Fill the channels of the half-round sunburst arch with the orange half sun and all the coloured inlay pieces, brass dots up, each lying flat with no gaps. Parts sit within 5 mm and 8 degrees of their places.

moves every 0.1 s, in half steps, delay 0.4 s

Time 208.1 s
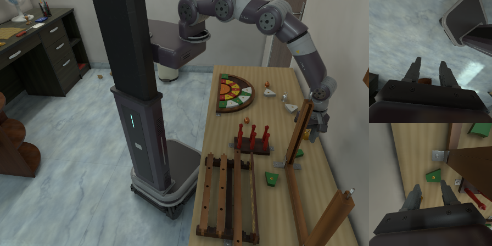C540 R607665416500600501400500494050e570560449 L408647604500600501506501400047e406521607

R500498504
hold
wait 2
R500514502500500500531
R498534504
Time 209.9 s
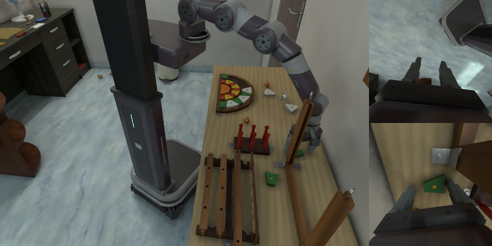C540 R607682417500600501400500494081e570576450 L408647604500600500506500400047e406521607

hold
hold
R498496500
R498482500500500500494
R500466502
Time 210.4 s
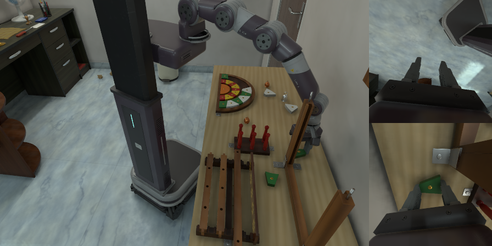C540 R607682417500600500400500494049e570576450 L408647604500600500506501400047e406521607

R502444510
R504432522
R516438552
R525454582502498502500
R523474602
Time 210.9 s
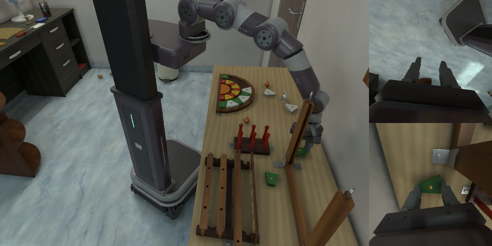C540 R607678417500600500400500494049e570572450 L408647604500600501506501400047e406521607

R513492610502496500500
R495498612
R477498612502498500500
R465500610502498500500
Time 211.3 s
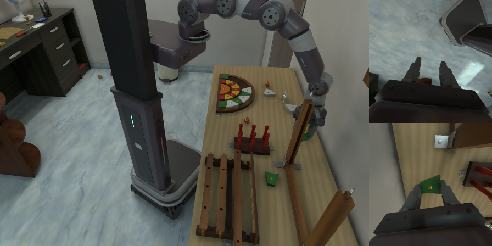C540 R611665430500600500400500494049e575554458 L408647604500600501506501400047e406521607

R459500608
R459500606500498500500
R459500608500496502500
R459500608502496502500
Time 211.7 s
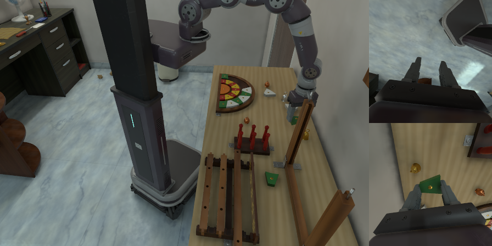C540 R610665451500600500400500492049e578548468 L408647604500600500506501400047e406521607

R459500606
R459500606502498500500
R457500606
R455500606502496500500
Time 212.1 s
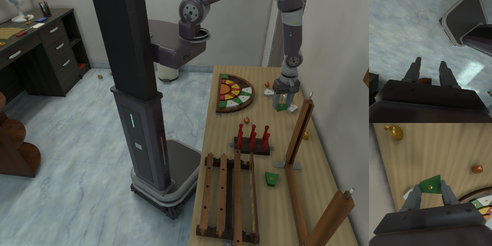C540 R601665477499600499401499490049e580541485 L408647604500600500506500400047e406521607

R455500606
R455500606
R457498604500498502500
R463500598500496502500
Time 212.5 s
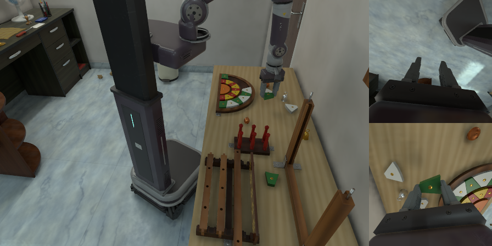C540 R592665500500600500401500488049e580539503 L408647604500600500506500400047e406521607

R467504590
R475514572
R484524550502498500500
R494528528
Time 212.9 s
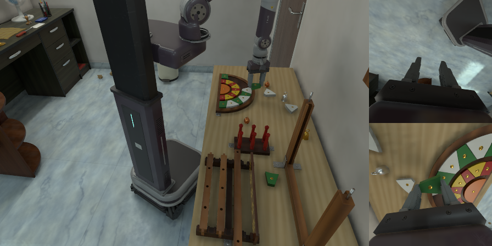C540 R583665519500600499401500487049e577538518 L408647604500600500506500400047e406521607

R500526510
R500514500e522514514
Re524502514
Re526498514
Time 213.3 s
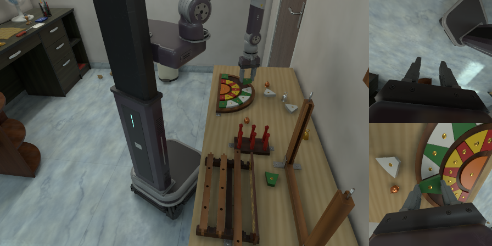C540 R577669535499600499401499485049e571542532 L408647604500600500506500400047e406521607

Re526498516
hold
hold
R500510498
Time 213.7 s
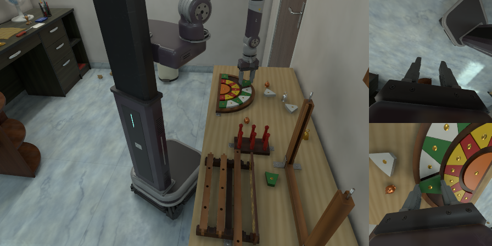C540 R577672536499600500401499485049e570545533 L408647604500600500506500400047e406521607

R500520496500498500500
R500520496
R500516498
R500512498500502498500
R500508496
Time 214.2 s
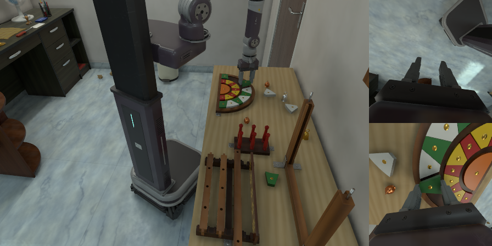C540 R577674536499600500401499485049e570548532 L408647604500600500506500400047e406521607

R500506496500502500500
R500504496
hold
hold
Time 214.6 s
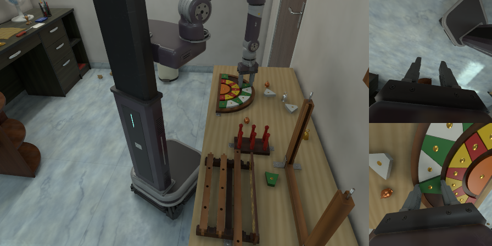C540 R577677536500600499401500485049e570551533 L408647604500600500506500400047e406521607

hold
hold
hold
R500500496
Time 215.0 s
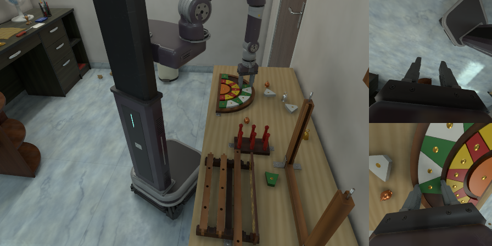C540 R577678535500600499401500485049e571551532 L408647604500600500506500400047e406521607

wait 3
R498500498500500500510
hold
R498498498
R496496498
R496492498
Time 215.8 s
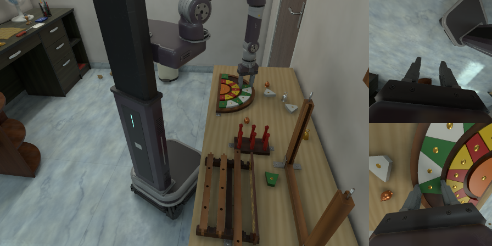C540 R577678535500600499401500486049e571551532 L408647604500600500506500400047e406521607

R496490498500500500492
R496482498
R496472498
R506460494500496500500
